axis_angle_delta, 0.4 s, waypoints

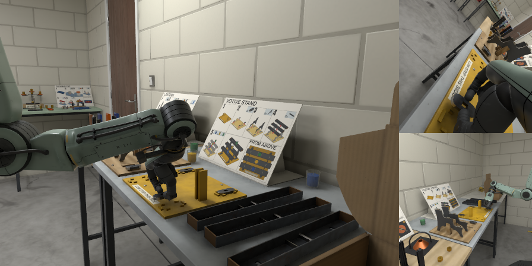R 492 43 18, 20 6 -98, -18 98 2, 9, tips 23 36 129, 24 74 131, 8 54 76, -14 51 68. Base. Camera 292 -689 329, 37 91 -18, 93 -38 1

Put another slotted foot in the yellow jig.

position: 1.8 -3.1 -0.6; rotation: -0.99 0.03 -0.14 0.6; gripper: 0.0; thumb: 0.1 1.1 -0.4; index: 0.2 -1.0 -0.5; middle: 0.0 -0.1 0.0; ring: 0.0 -0.1 0.0
base: 0.0 0.0 0.0
